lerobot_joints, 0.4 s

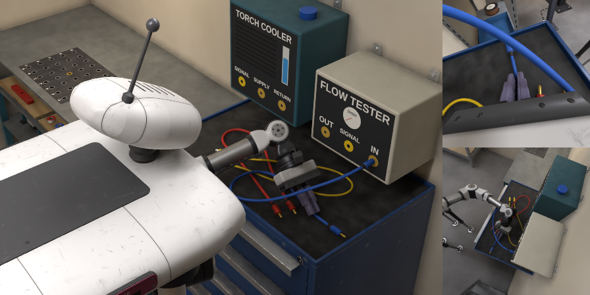R joints -74 71 76 95 59 92 72, 696 81 976, -9 -76 -64, -99 12 0, 7. Torso joints 666. Base. Camera -299 -837 2143, 49 65 -58, 79 -62 -2
{"j1.pos": -73.5, "j2.pos": 71.4, "j3.pos": 76.3, "j4.pos": 94.8, "j5.pos": 58.7, "j6.pos": 91.8, "j7.pos": 72.5, "grip.pos": 7, "t1.pos": 665.8, "forward.pos": 0.0, "left.pos": 0.0, "turn_left.pos": 0.0}

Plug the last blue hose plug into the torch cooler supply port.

{"j1.pos": -74.0, "j2.pos": 70.9, "j3.pos": 76.3, "j4.pos": 96.0, "j5.pos": 58.9, "j6.pos": 91.2, "j7.pos": 72.2, "grip.pos": 22, "t1.pos": 665.8, "forward.pos": 0.0, "left.pos": 0.0, "turn_left.pos": 0.0}
